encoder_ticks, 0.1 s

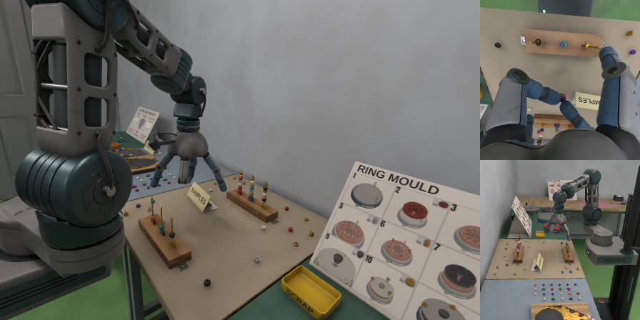R joints 71 -99 0 122 0 57 -21, 380 -17 159, 1 0 -100, 66 75 1, 6, tips 0 -12 127, 98 0 155, 0 13 128, -98 0 155. Torso joints 572. Base. Camera 79 -560 442, 64 71 -31, 76 -65 7
2854,925,2053,3440,2048,2694,1807,6,0,-12,127,98,0,155,0,13,128,-98,0,155,572,0,0,2048

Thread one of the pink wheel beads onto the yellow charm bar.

2913,891,1991,3544,2052,2657,1793,0,0,-10,125,99,0,155,0,9,124,-98,0,156,572,0,0,2048
